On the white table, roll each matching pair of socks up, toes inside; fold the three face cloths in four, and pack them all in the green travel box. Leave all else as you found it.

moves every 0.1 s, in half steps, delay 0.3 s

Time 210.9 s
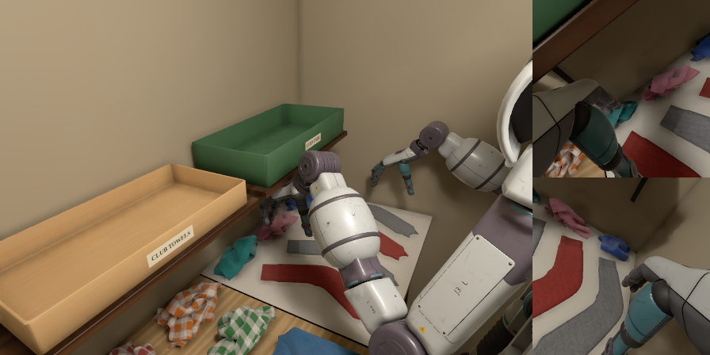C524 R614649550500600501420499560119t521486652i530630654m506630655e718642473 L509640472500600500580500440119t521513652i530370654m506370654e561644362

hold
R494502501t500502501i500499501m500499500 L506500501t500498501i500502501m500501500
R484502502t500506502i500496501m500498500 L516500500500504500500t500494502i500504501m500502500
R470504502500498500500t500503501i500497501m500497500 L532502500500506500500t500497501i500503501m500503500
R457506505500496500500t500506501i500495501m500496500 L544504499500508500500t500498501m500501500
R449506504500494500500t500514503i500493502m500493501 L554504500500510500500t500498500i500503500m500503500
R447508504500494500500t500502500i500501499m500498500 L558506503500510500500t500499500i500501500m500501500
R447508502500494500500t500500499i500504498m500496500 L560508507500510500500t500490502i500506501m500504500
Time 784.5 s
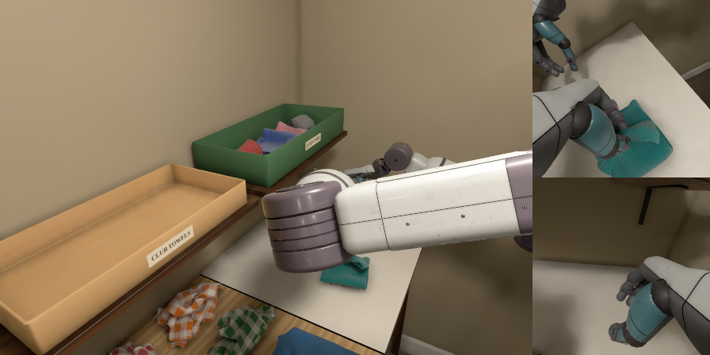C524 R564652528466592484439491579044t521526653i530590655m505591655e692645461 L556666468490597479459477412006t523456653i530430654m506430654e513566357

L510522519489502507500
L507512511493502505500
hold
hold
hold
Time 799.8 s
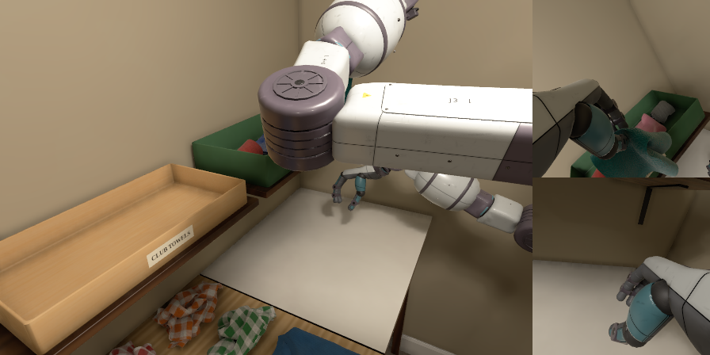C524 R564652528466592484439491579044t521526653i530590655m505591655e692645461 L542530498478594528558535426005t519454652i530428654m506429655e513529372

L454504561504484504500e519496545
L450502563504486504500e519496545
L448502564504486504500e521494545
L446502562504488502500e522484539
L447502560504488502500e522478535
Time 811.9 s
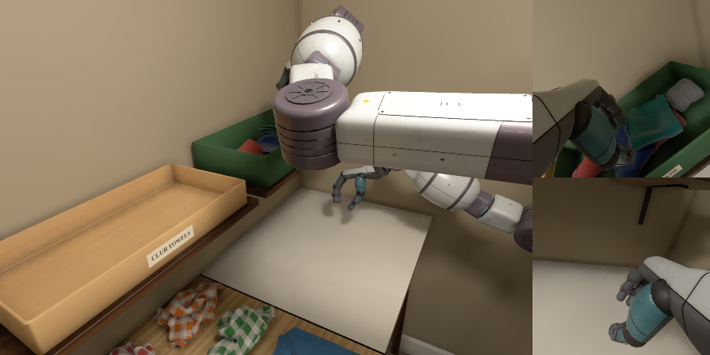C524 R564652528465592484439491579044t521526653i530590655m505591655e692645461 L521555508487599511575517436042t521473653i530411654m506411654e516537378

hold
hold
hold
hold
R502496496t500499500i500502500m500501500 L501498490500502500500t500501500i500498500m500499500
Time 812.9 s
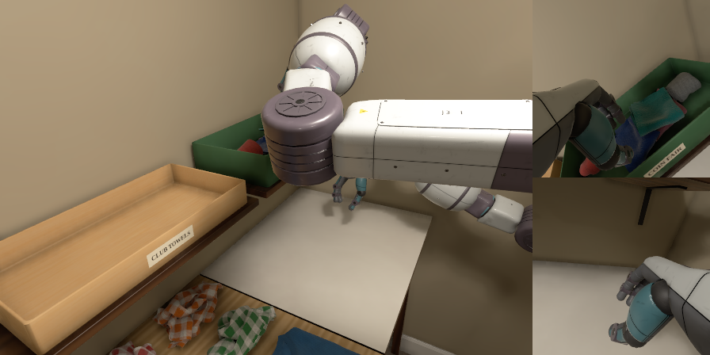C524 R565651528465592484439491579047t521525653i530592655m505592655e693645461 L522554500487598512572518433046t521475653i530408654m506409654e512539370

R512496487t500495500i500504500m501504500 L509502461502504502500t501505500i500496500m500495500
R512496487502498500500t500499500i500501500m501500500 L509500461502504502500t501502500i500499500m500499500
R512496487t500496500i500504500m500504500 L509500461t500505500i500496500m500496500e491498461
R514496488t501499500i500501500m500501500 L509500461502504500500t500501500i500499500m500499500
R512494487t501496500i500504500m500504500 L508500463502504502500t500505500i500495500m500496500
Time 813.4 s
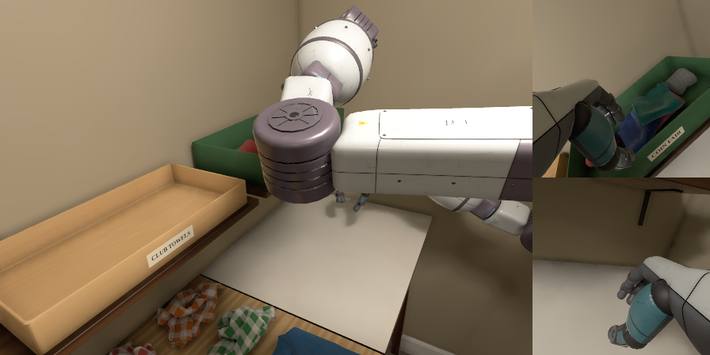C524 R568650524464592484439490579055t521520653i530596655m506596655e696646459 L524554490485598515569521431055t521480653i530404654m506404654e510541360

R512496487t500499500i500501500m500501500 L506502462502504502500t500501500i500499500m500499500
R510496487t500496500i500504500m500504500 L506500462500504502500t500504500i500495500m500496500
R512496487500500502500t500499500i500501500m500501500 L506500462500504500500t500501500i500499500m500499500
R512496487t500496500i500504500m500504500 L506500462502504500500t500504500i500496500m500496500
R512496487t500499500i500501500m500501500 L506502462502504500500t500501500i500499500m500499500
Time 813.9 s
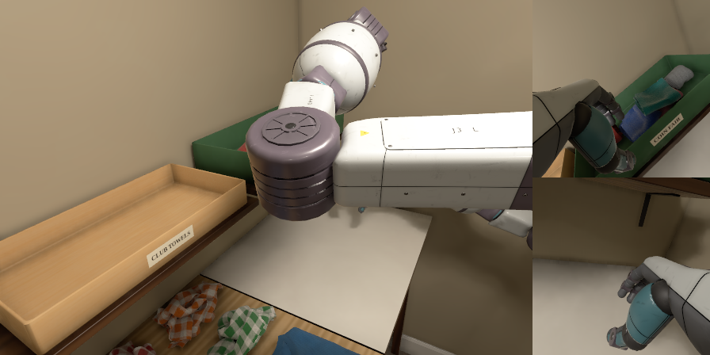C524 R571649521464592484439490578061t521518653i530599655m506599655e699646457 L526554480483597517567524429062t521483653i530401654m506401654e508541350

R509494489t500495500i500504500m500504500 L506502462t500504500i500496500m500496500
R509494489502500500500t500499500i500501500m500501500 L506504464500504502500t500501500i500499500m500499500
R511498489t500496500i500504500m500504500 L506506464502504502500t500504500i500496500m500496500
R510496487t500499500i500501500m500501500 L506508464t500501500i500499500m500499500e497502459
R510494487t500495500i500504500m500504500 L506508464502502500500t500504500i500496500m500496500e499500460
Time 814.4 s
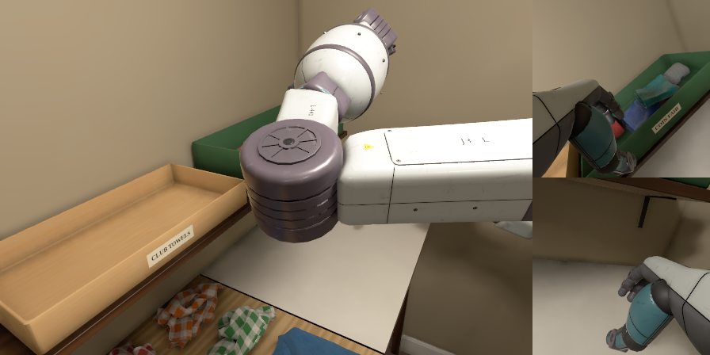C524 R573648518463592485439489578070t521513653i530603655m506603655e702647454 L528555471483597519564526428070t521487653i530396654m506397654e507543341

R510494487t500498500i500501500m500501500 L506510464502504500500t500501500i500499500m500499500
R510494487t500495500i500504500m500504500 L506512466t500504500i500496500m500496500
R510496487500500500500t500499500i500501500m500501500 L504514466500504500500t500501500i500499500m500499500
R510494487t500496500i500505500m500505500 L504514466500504502500t500504500i500496500m500496500
R509496489502500502500t500499500i500502500m500502500 L504514464t500501500i500499500m500499500
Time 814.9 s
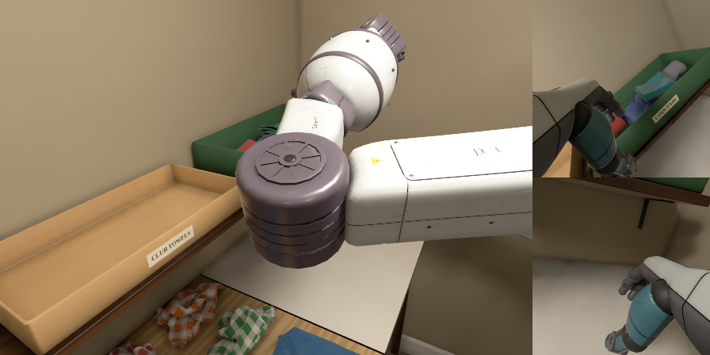C524 R576647515463592485439488578076t521510653i530606655m506606655e705647452 L529557462482596522562528426076t521490653i530393654m505394654e506544330

R510496487t500495500i500505500m500505500 L506516466502502500500t500505500i500496500m500496500
R510494487t500498500i499501500m500501500 L504516466502502500500t500501500i500499500m500499500
R510494487t500495500i499504500m500505500 L504516466502504500500t500504500i500496500m500496500
R509494489502500500500t500498500i500502500m500502500 L504516466t500501500i500499500m500499500
R507496489t500495500i500505500m500505500 L504518468502504500500t500505500i500496500m500496500
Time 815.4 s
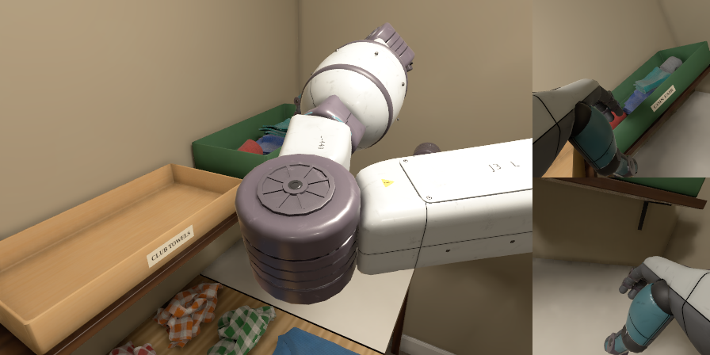C524 R578645511462592486439487578086t521505653i530611655m506611655e708648450 L530561454482596523559529425085t521494653i530389654m505389654e507547320

R507494489t500498500i500502500m500502500 L504518468t500501500i500499500m500499500
R507496491t500495500i500505500m500505500 L503516474500502502500t500504500i500496500m500496500
R505496493t500493500i500507500m500507500 L502512482500502500500t500506500i500494500m500494500
Rt500490500i500510500m500510500 L501508492t500510500i500491500m500490500
Rt501489499i500509500m500511500 L498502496500500500500t501511500i499493501m501489501
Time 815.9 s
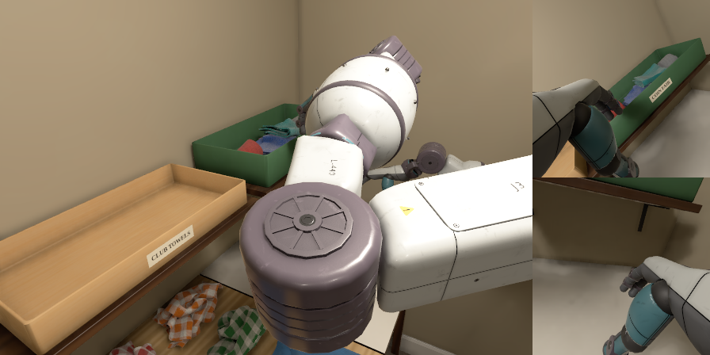C524 R580644508462592487439486578095t521500653i530616655m506616655e710648448 L531565446481595525557531424091t521497653i530386655m505386654e509550310

Ri500507499m500509500 L500500500t501511499i500493500m501489500
Rt500496499 Li500493499
R502500500
hold
Rt500499500
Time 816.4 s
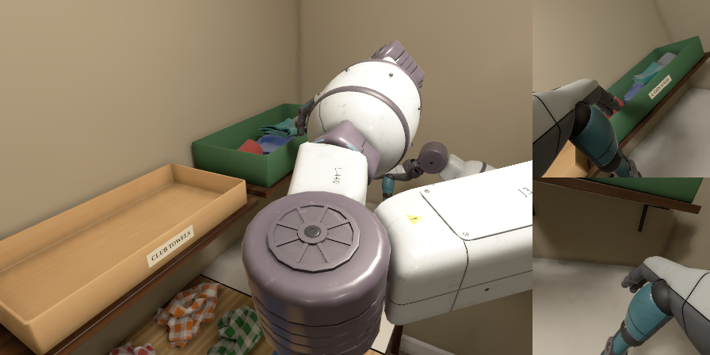C524 R580644508462592487439486578119t522487652i530629654m505630655e710648448 L531566445481595525557531424119t522512652i530373655m506371655e509550308

hold
hold
R500502500
hold
R500502500
hold
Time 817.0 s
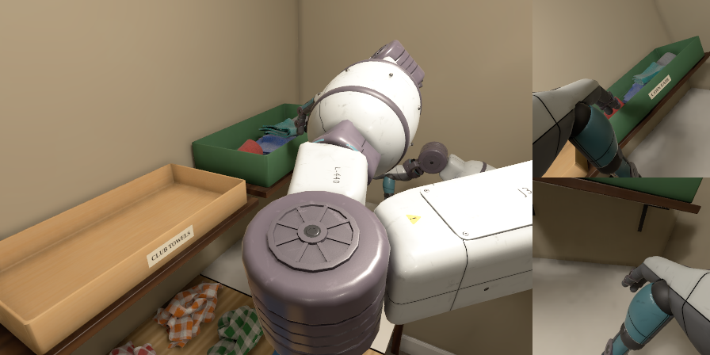C524 R581644508462592487439486578119t521486652i530630653m505630655e710648448 L531565445481595525557531424119t522514652i530370653m506370654e509550308

hold
hold
hold
hold
hold
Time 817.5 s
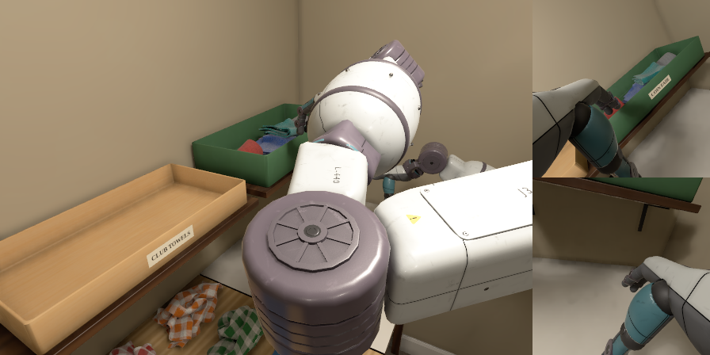C524 R581644508462592487439486578119t521486652i530630653m505630655e710648448 L531565445481595525557531424119t522514652i530370653m506370654e509550308

hold
hold
hold
hold
hold
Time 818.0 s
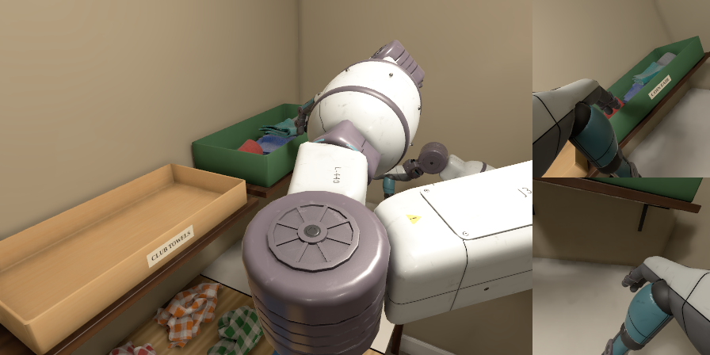C524 R581644508462592487439486578119t521486652i530630653m505630655e710648448 L531565445481595525557531424119t522514652i530370653m506370654e509550308

done
